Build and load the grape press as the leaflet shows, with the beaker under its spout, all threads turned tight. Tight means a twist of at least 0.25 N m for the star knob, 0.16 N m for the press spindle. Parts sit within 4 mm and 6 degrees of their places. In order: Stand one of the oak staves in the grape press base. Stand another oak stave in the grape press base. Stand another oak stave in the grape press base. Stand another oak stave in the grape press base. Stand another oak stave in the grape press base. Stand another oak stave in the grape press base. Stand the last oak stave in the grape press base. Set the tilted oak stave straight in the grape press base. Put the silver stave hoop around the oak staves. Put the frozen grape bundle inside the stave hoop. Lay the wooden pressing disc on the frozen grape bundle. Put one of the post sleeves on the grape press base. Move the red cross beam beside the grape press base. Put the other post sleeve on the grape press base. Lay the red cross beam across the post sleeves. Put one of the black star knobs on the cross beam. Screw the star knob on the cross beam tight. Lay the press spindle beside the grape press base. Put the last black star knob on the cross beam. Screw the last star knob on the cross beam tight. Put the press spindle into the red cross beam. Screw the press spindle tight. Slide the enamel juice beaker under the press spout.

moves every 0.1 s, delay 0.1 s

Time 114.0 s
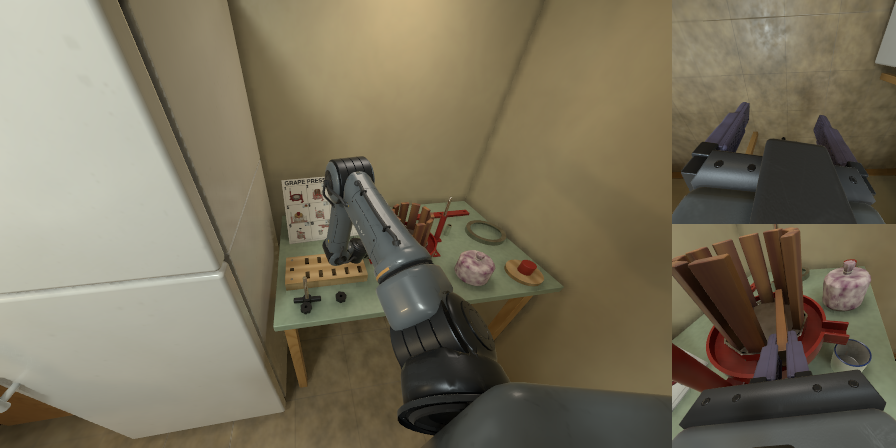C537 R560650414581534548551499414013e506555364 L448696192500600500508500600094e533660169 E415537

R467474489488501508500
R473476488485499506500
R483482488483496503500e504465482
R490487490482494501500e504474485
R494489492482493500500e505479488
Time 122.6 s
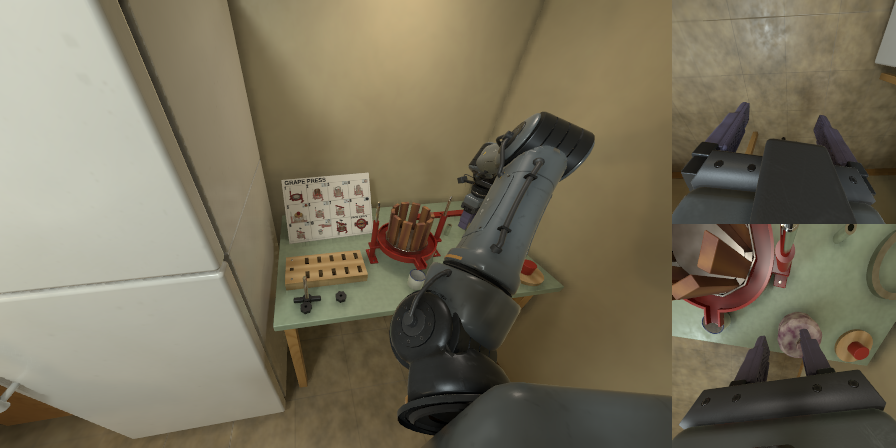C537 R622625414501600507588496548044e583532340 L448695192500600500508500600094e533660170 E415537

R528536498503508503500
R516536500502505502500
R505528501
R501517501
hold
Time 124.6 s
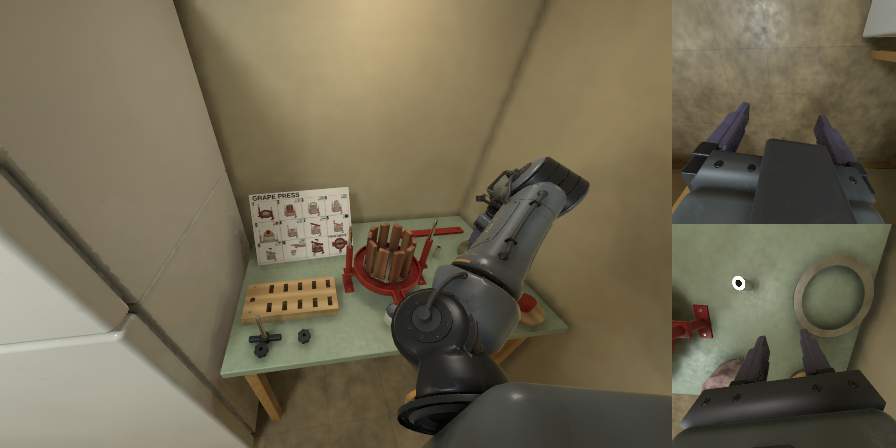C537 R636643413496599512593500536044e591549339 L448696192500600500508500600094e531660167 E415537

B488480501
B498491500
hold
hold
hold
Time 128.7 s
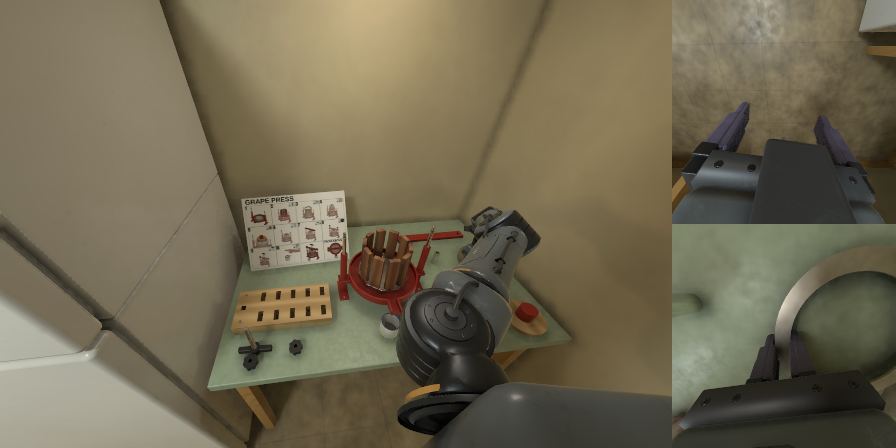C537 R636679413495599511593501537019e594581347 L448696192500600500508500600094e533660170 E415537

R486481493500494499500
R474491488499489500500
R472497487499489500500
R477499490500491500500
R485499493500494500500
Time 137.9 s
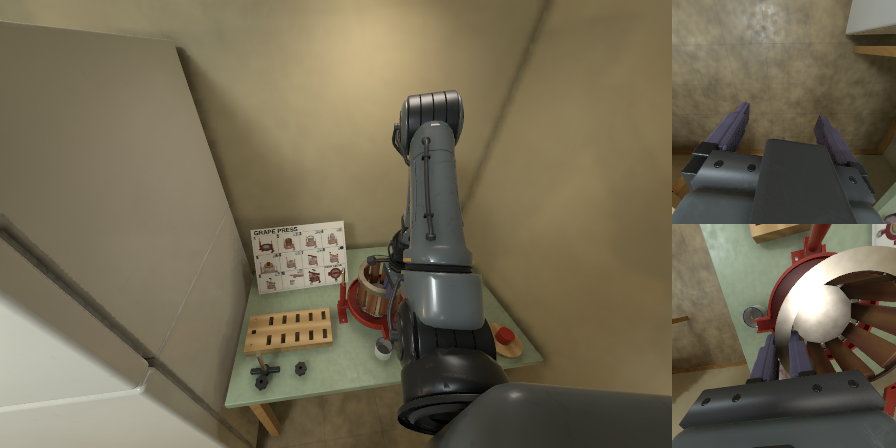C537 R543666368487599494488504599019e539524354 L448695192500600500508500600094e533660169 E415537

hold
hold
hold
R499502499500500500521
hold
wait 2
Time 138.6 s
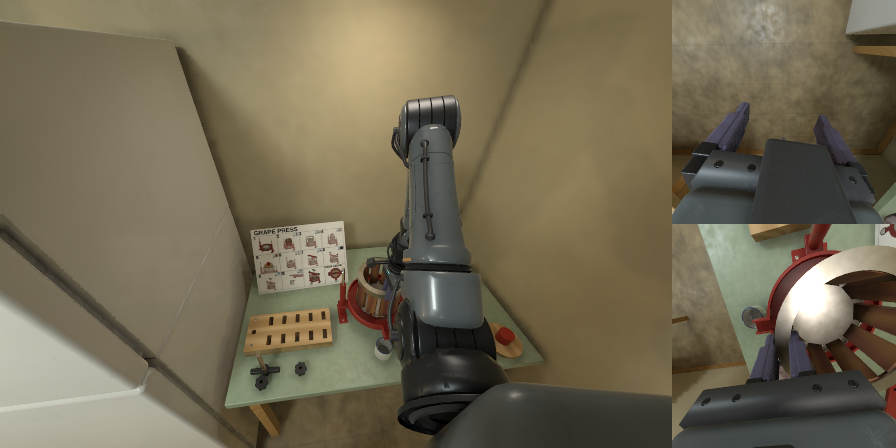C537 R543668368488599494488504599021e539526355 L448696192500600500508500600094e533660169 E415537

R500501500
hold
R501490500
R503474500
R514470498499503498516
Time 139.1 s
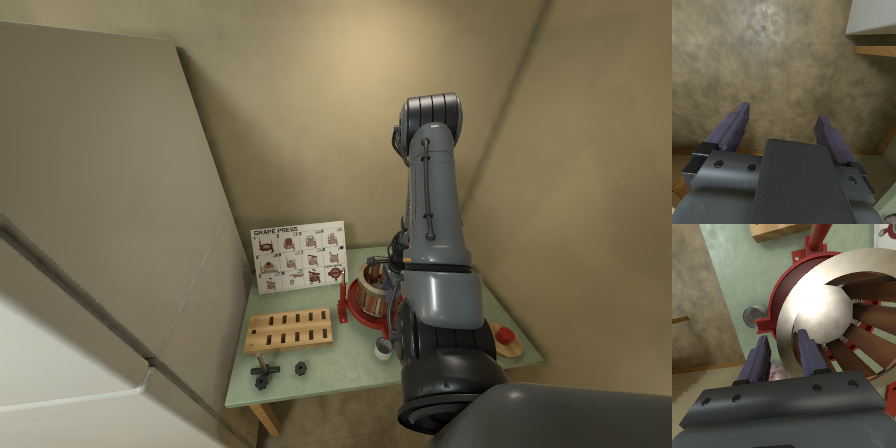C537 R544663368487599494488504599040e539522352 L448695192500600500508500600094e533660170 E415537

R531479493498507496500
R543493489498511494500
R548504488499512492500
R549510488499512492500
R550510488499512492500
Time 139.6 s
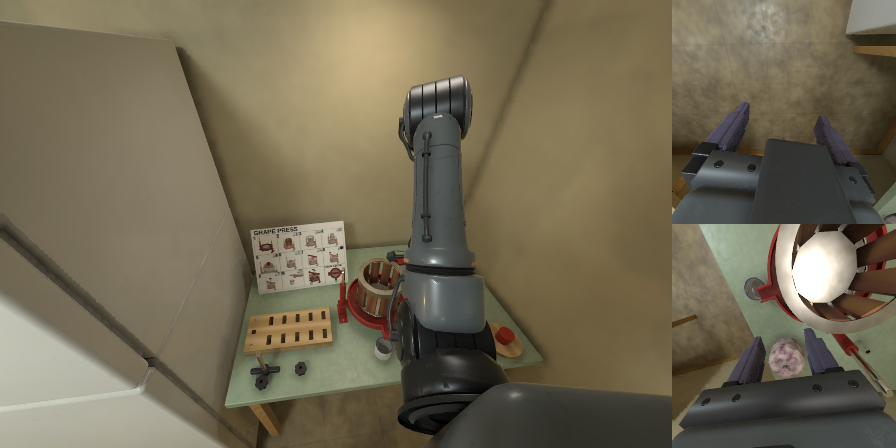C537 R563659364497600493505507600056e539519350 L448695192500600500508500600094e533660170 E415537

R550510488500512492500
R549511488501512492500
R549512488501512492500
R549513488501512492500
R543518490501511493500e516526513
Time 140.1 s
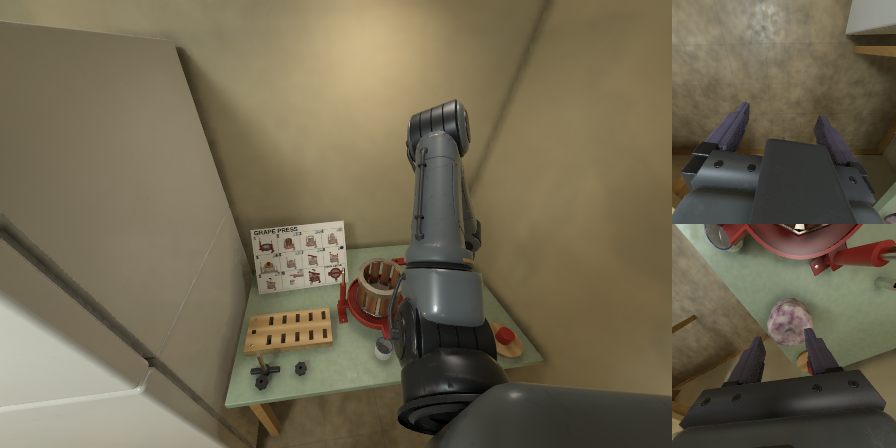C537 R590665357509599493529504596056e546529357 L448695192500600500508500600094e533660170 E415537

R532526492500508494500e515531514
R519527495500504496500
R508523498
R502515500501501500500
hold
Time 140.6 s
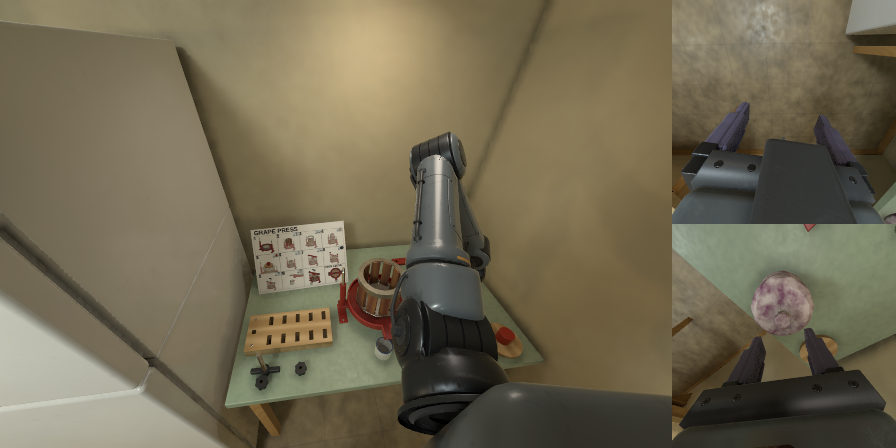C537 R603678354515599492539501592056e552544364 L448696192500600500508500600094e533660170 E415537

hold
hold
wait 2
R500513499
R500527499500500499500e491533513
R499532499e486544515
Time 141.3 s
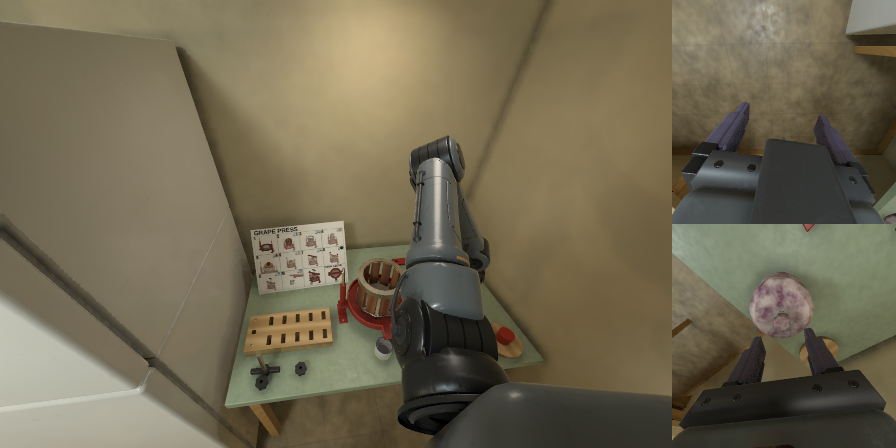C537 R603680354515599493539500592056e552548365 L448696192500600500508500600094e533660169 E415537

R500530499e486542512
R501524500e492532507
R500517499e494521504
R500508500
R500502500
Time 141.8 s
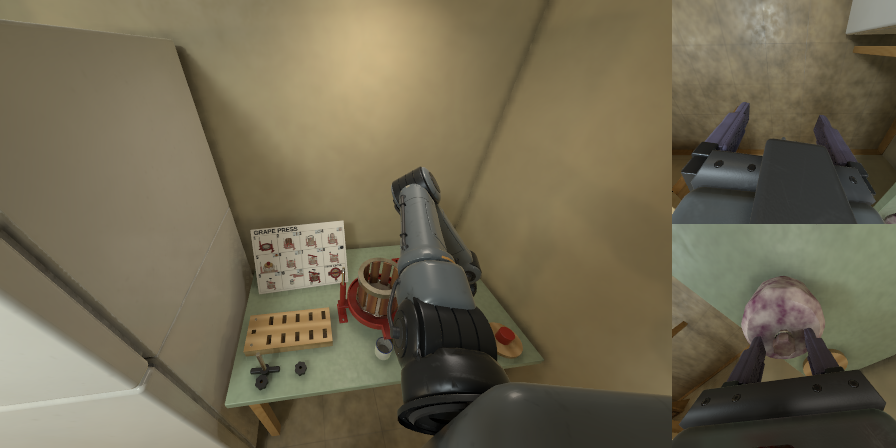C537 R603694354516598493539500592056e547567370 L448695192500600500508500600094e533660170 E415537

hold
R500500500500500500460
R500500500500500500460
R500500500500500500460
hold
R500500500500500500460
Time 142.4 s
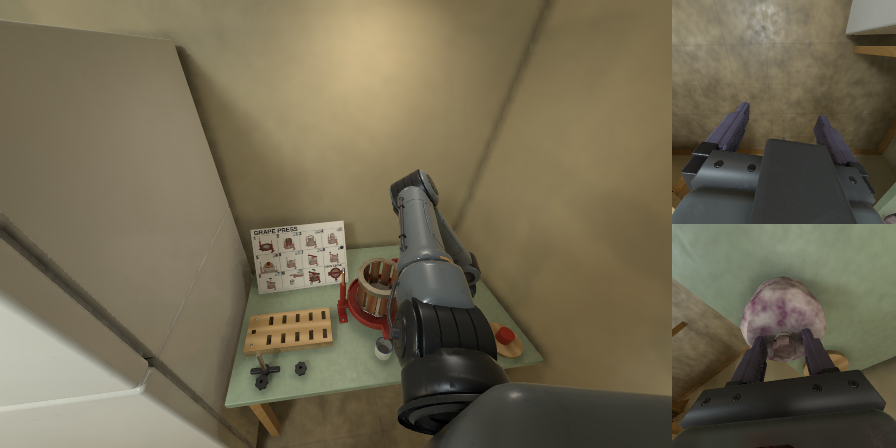C537 R603695354516598493539500592043e546567370 L448695192500600500508500600094e533660170 E415537

R500500500500500500471
R500497499
R500481499e495484499
R501461501e490469497
R501448505500501499500e486457494
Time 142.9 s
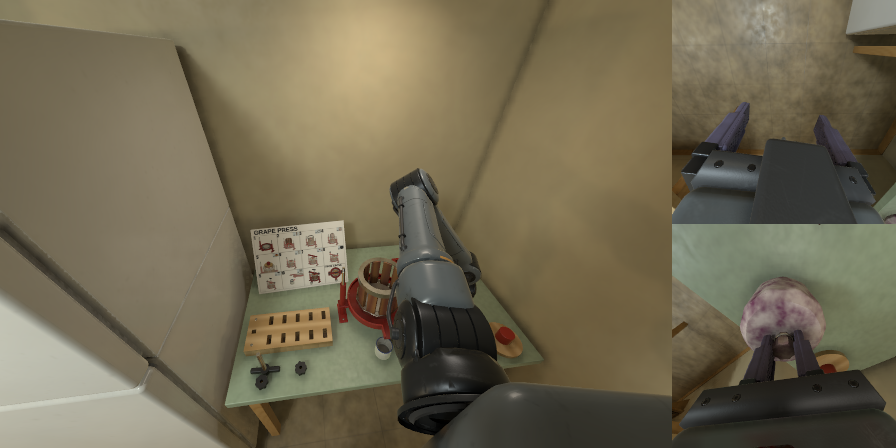C537 R602693353516599493539501592029e546565370 L448695191500600500508500600094e533660170 E415537

R497442505500502499500e486451489
R492442505500504500500e486448484
R488445507501506500500e483448480
R483449511501508500500
R478450514501511500500
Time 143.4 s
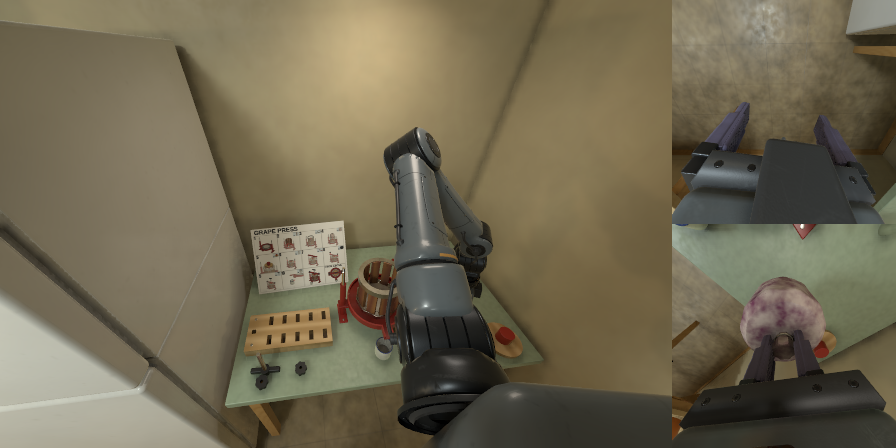C537 R599664355515599492545500590029e537540364 L448695191500600500508500600094e533660170 E415537

R473454517501514500500
R469458519501516500500
R465464521501517501500
R463467522501518501500e470483480
R463471522501518500500e462496487
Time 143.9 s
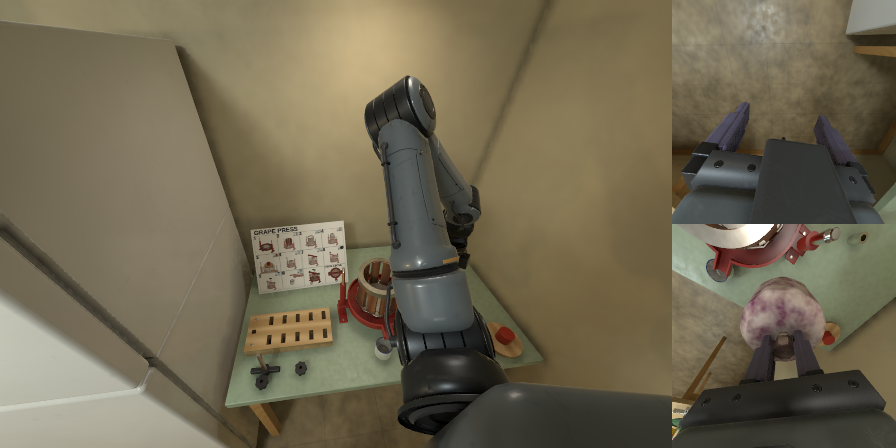C537 R583642364512599489567500575029e524519349 L448695192500600500508500600094e533660170 E415537

R463474522500518499500e462503491
R462475522500519500500e465505491
R462474522500519500500e469506492
R463475522500518499500e475505492
R463478523500518499500e477508495
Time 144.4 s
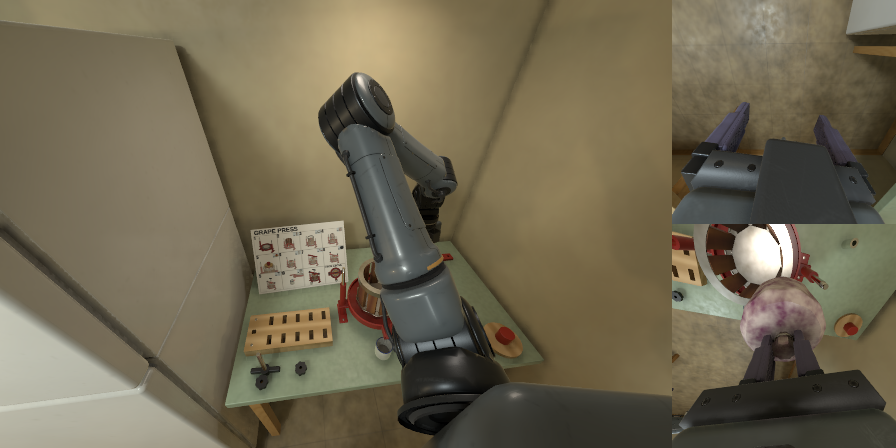C537 R562628375507599486589501547029e505519344 L448695191500600500508500600094e533660169 E415537

R462486523500518499500e482511499
R464496521499518499500e489510502
R472514517499514500500e496511507
R482529511500509500500
R491529505500505500500
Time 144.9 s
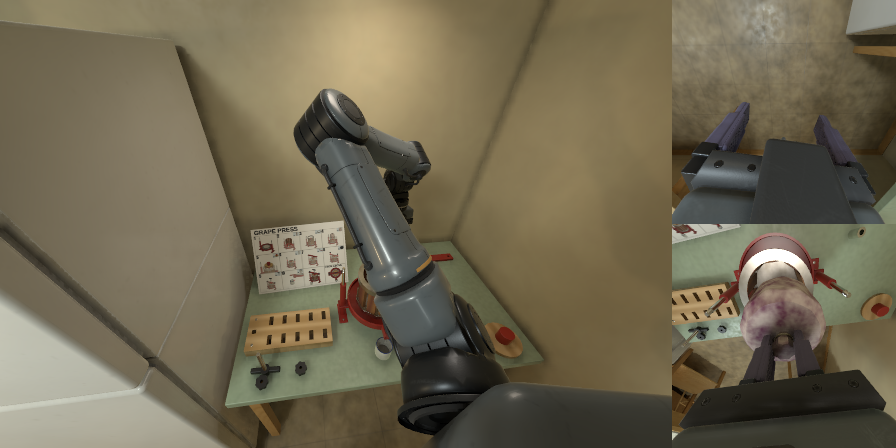C537 R543625386503598483599500516029e497525344 L448695192500600500508500600094e533660170 E415537

R497519502
R500509502
hold
hold
hold
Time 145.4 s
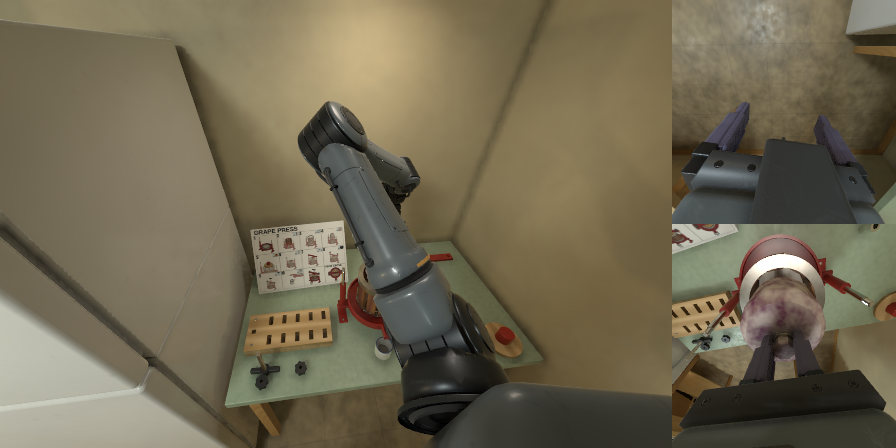C537 R541636387502598483599500512029e497529348 L448695191500600500508500600094e533660170 E415537

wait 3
R501503502499500500500
R502509502
R502511501499500501500
R501508501
R500504501
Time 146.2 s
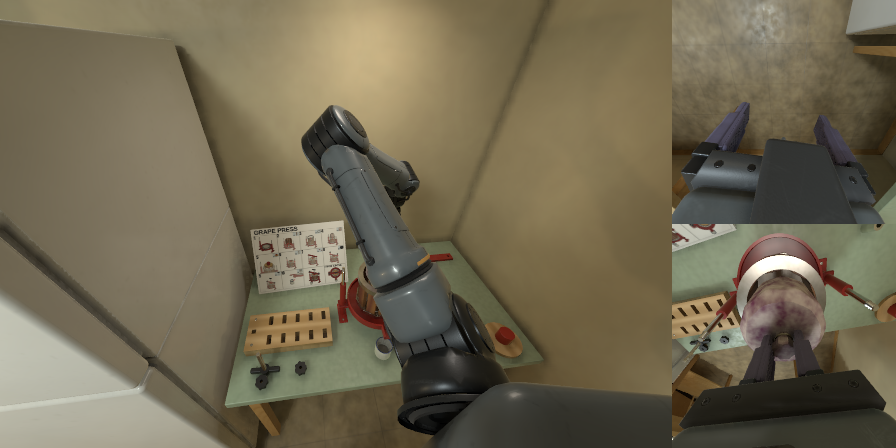C537 R542640388502598481599501512029e499531351 L448695191500600500508500600094e533660170 E415537

hold
hold
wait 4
R499497502
hold
R500497501
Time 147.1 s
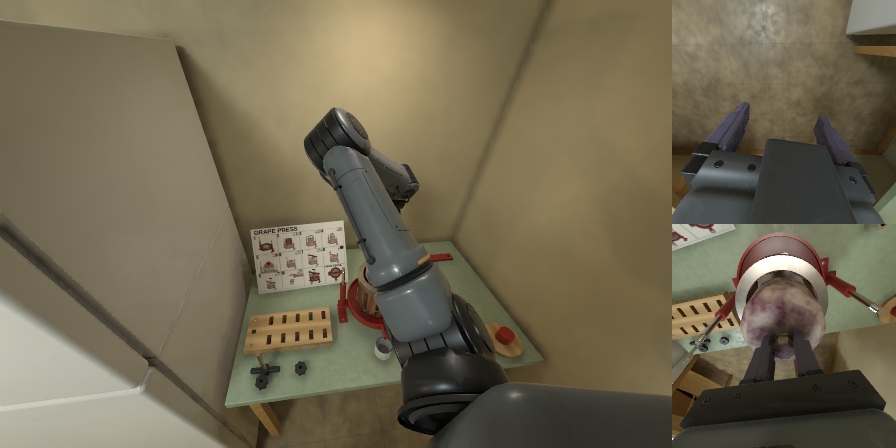C537 R541641388502598481599501512029e499531351 L448695191500600500508500600094e533660170 E415537

hold
R500499501
R500510501
R500523501e501515510
R500529500
R500529500
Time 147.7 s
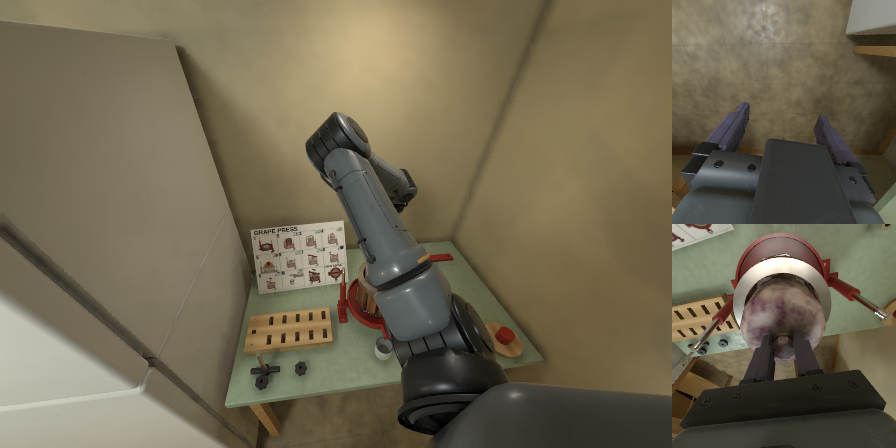C537 R541647388502598481599501512029e500535353 L448695192500600500508500600094e533660170 E415537

R500529501
R500529501
R500527501
R500525501
R500518501e511509508
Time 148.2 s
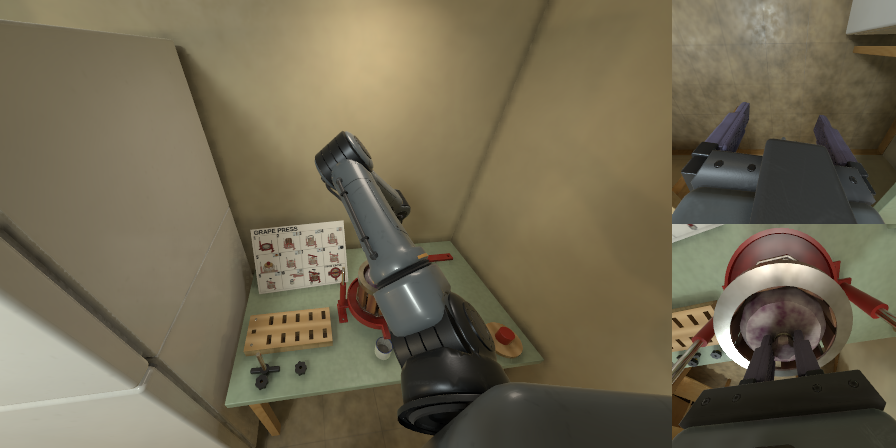C537 R541665388502598481599501512029e503544360 L448695191500600500508500600094e533660170 E415537

R500511501e510503505
R500504501e506500502
hold
hold
hold
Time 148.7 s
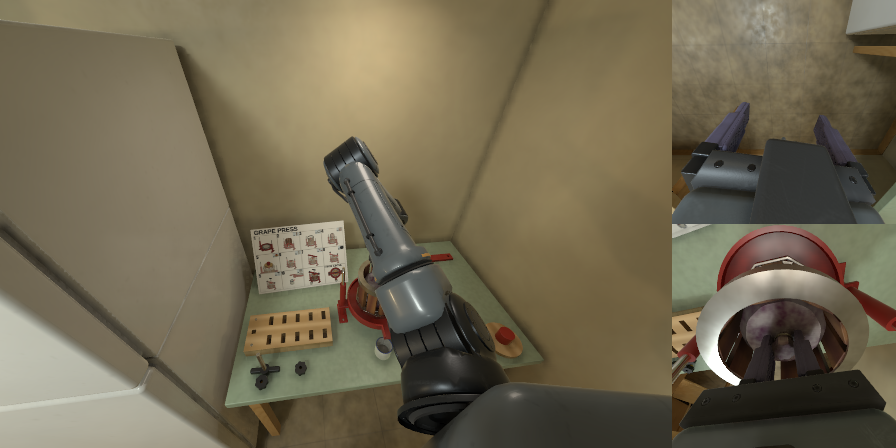C537 R542671388502598481599500512029e507546362 L448695192500600500508500600094e533660170 E415537

R499501500500500500521
hold
hold
hold
hold
hold
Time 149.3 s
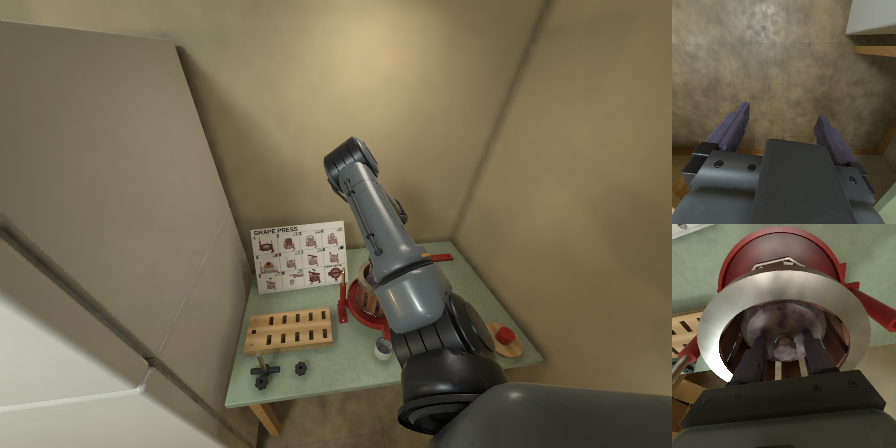C537 R541672388502598482599500512050e506546362 L448695192500600500508500600094e533660170 E415537

R501490500
R501471500
R506458497500498500500
R516457491500496500500
R529471484500493500526e495490493
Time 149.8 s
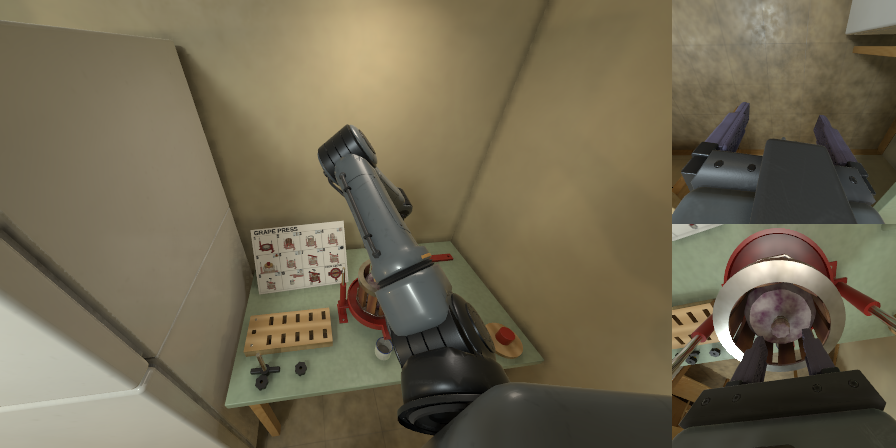C537 R543658387502598482599500514050e504540358 L448695192500600500508500600094e533660170 E415537

R540492479500490501500e501505504
R546509476500488501500e510517513
R547517475501488500500e515521516
R547519475501489500500e519523517
R547519477501489500500e524525517
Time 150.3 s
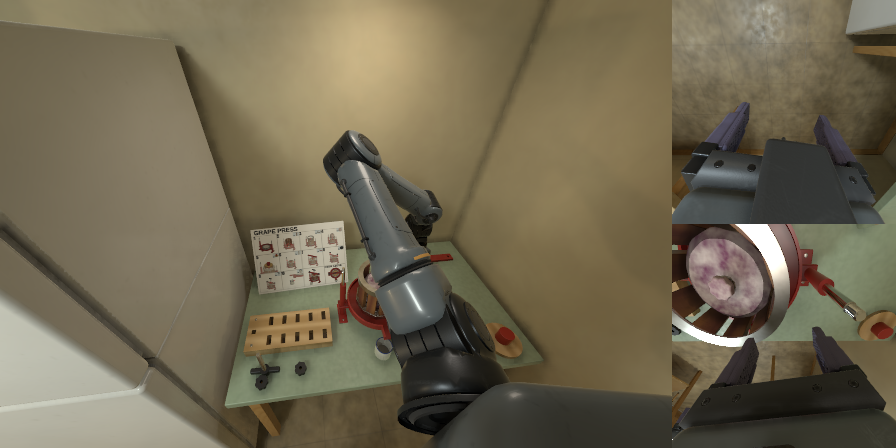C537 R566659375505599484594501533076e507543361 L448696192500600500508500600094e533660170 E415537

R547519479500488500500e527527516
R548519481500488500500e530528515
R549519483501488500500e532530514
R549519485501488500500
R550519486500488500500
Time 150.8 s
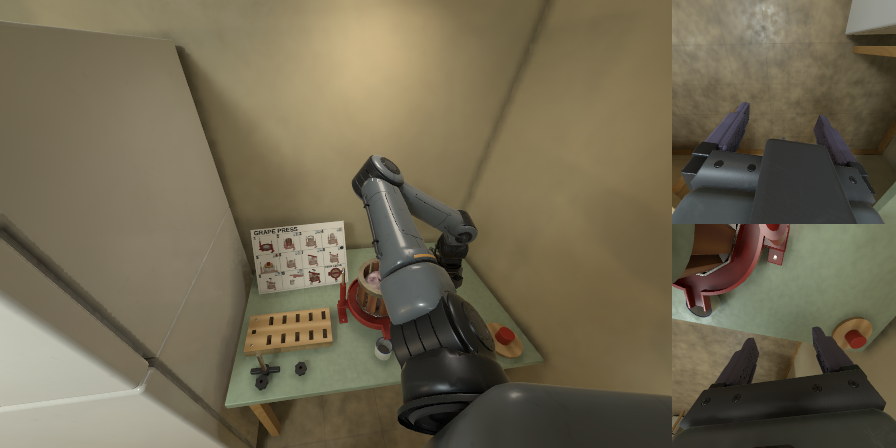C537 R592669365508599486584501554076e523558369 L448696192500600500508500600094e533660170 E415537

R550519488500489500500
R551519489501489499500
R550519490501488499500
R551519491500488500500
R551519492500488500500
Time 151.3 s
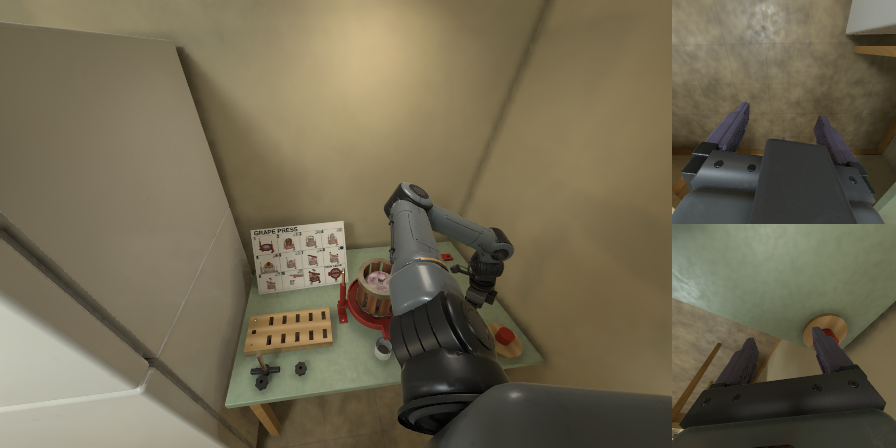C537 R623681358511599488569501573076e549580370 L448696192500600500508500600094e533660170 E415537

R551518493500488499500e540534487
R551519494501488499500e540534482
R549519495500489499500
R547517495500490499500
R539514497501492499500
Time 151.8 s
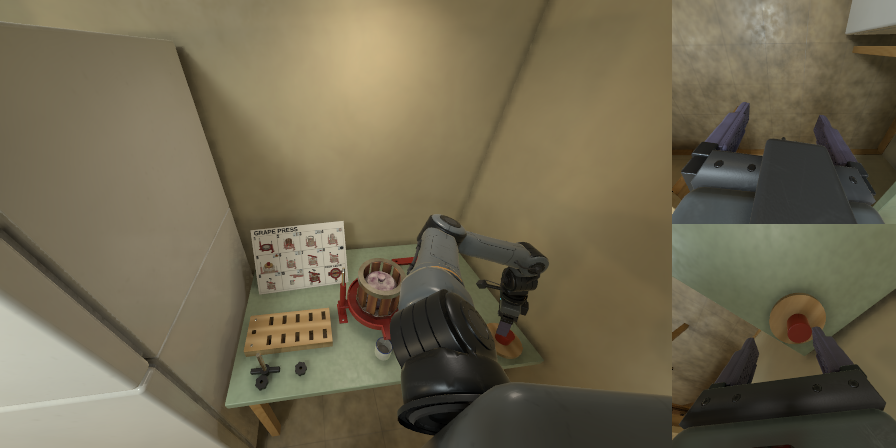C537 R648690355514598490553501585076e567594363 L448696192500600500508500600094e533660170 E415537

R526509498501494499500
R514505500
R505502501500499500500
hold
hold
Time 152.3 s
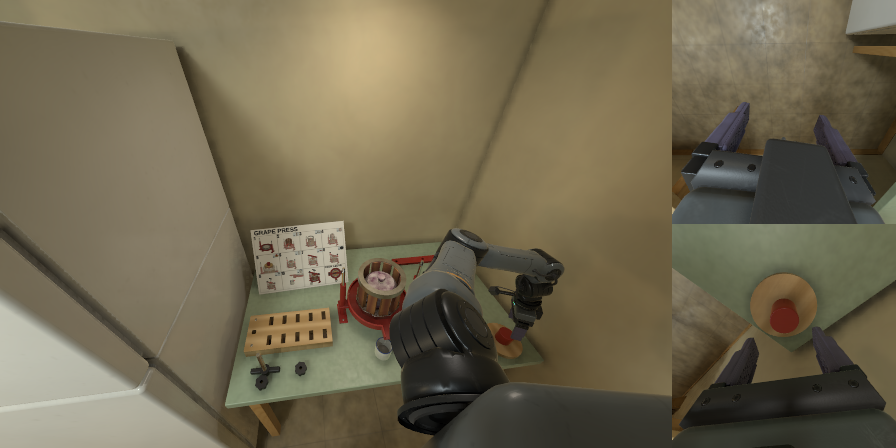C537 R658694354515598492546500589076e579600354 L448696192500600500508500600094e533660170 E415537

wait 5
R501500499
hold
R500500500
hold
R500502500
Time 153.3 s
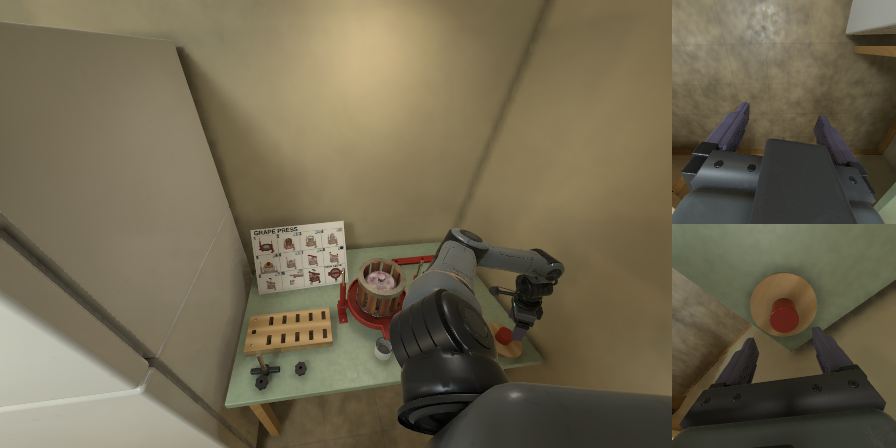C537 R658694354515598492546500589076e579600354 L448696192500600500508500600094e533660169 E415537

R500512500
R500522501
R500527501
R500527501
R500526501
